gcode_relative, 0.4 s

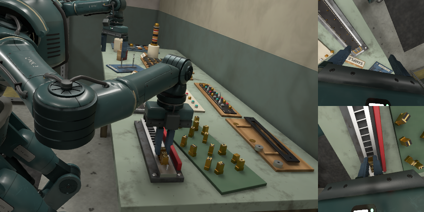R 422 -292 843, 0 -1 -100, 100 1 0, 13. L 329 399 934, -1 0 -100, -70 71 0, 110. Base. Camera 237 -886 1201, 24 90 -36, 97 -20 14

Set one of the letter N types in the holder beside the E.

T1 G91 G1 X0.0 Y0.0 Z-3.9 A0.0 B0.0 C0.0 S28.3
